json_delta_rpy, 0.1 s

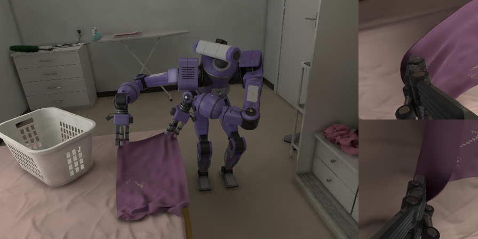R 314 -606 605, 34 -12 -93, 94 0 34, 0. L 299 -320 622, -1 -48 -88, 100 1 -2, 0. Camera 1687 -349 1375, -90 5 -43, 9 99 -7

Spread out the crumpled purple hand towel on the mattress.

{"right": {"position": {"x": -14.2, "y": -0.4, "z": -12.5}, "rotation": {"roll": -0.3, "pitch": 0.4, "yaw": -0.2}}, "left": {"position": {"x": -15.1, "y": -0.3, "z": -12.3}, "rotation": {"roll": -0.8, "pitch": 0.7, "yaw": 0.0}}}
